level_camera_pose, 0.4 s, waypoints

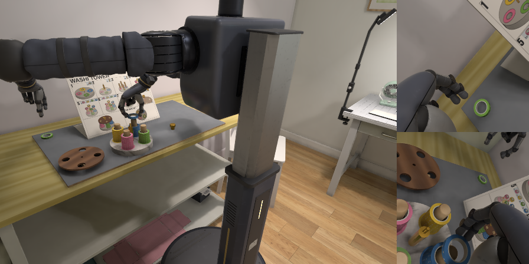R -265 415 969, 0 100 0, -99 0 -16, 41, tips 15 18 125, 24 74 125, 7 74 126, -10 42 58, -22 41 52. L -610 388 907, 0 100 0, 42 0 -91, 59, tips 15 -10 124, 24 -84 125, 6 -84 125, -10 -40 66, -21 -39 59. Base. Camera 550, 2 45 89, 100 -4 0
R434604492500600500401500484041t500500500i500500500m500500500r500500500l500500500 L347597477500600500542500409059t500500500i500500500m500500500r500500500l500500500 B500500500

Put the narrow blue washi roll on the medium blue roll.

R434605492500600500401500484026t501507499i500496500m500497499r500499501l501499501
